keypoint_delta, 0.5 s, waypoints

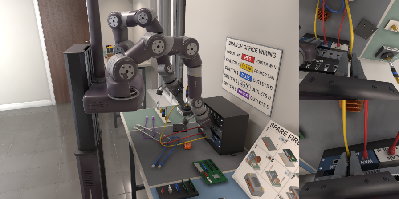R 297 662 1119, 36 93 9, -25 0 97, 12. L 167 530 1252, 42 90 11, -26 0 97, 12. Base. Camera 735, -1 38 93, 100 2 0

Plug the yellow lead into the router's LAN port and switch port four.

R495490499502500485495500514 L500500500503500488497500511 B500500500
